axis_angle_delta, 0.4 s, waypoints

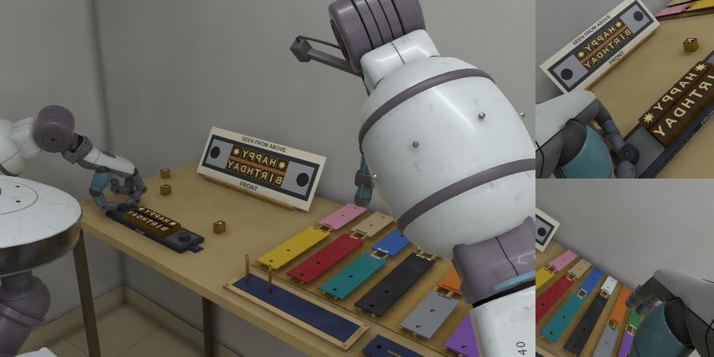R 650 -319 287, 0 0 -100, 100 0 0, 119, tips 21 -14 152, 30 130 154, 6 130 155. L 666 387 11, 3 -1 -100, -96 27 -3, 6, tips 27 -39 133, 27 -76 135, 9 -55 79. Base. Camera 24 -617 562, 71 59 -38, 64 -77 1

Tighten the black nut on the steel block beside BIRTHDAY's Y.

right position: 0.0 -0.1 0.0; thumb: 0.0 0.0 0.0
left position: 0.0 -0.5 -0.2; rotation: 0.00 0.05 -1.00 9.3; gripper: 0.0; thumb: -0.1 -1.5 -0.7; index: 0.3 1.5 -0.8; middle: 0.0 0.0 0.0
base: 0.0 0.0 0.0
